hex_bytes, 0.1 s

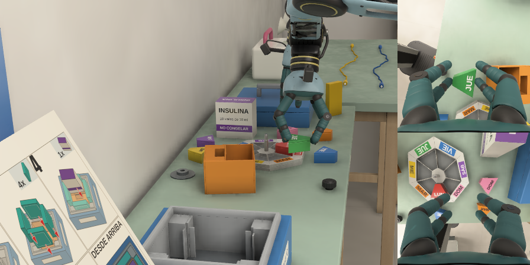R 213 413 1586, -11 99 5, 24 -2 97, 46, tips 19 -31 131, 19 31 131, -19 31 131, -19 -31 131. L 193 424 1308, -11 91 -41, -99 -9 7, 41, tips 19 29 131, 19 -29 131, -19 -29 131, -19 29 131. Base. Camera 545, -1 30 95, 100 4 0

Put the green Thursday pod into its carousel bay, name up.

800800800800800800954800800800800800800800800800800800800800800800800800800A2B8008008008008008008008008008007EE7F7800800800
